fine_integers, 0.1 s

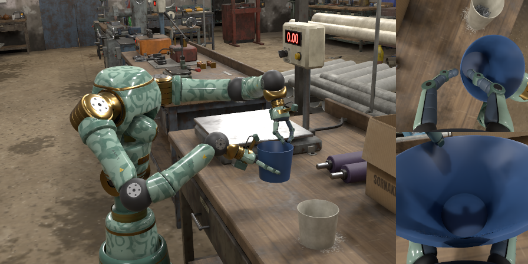R 500 37 137, 69 56 -46, 63 -78 0, 82, tips 0 -45 97, 0 48 96. L 524 87 198, 34 -26 -90, -45 -89 9, 10, tips 0 12 95, 0 -10 95. Camera 966 -1126 632, -49 82 -30, 86 50 -5
50025,3728,13693,-22831,-8027,-13879,8221,0,-4462,9711,0,4849,9605,52381,8682,19803,28236,-6513,5926,1026,0,1163,9522,0,-954,9492

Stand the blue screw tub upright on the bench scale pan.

50008,3739,13711,-22828,-8028,-13883,6733,0,-1154,9707,0,-423,9141,52909,8261,18412,28231,-6522,5930,1888,0,1549,9655,0,-1462,9691
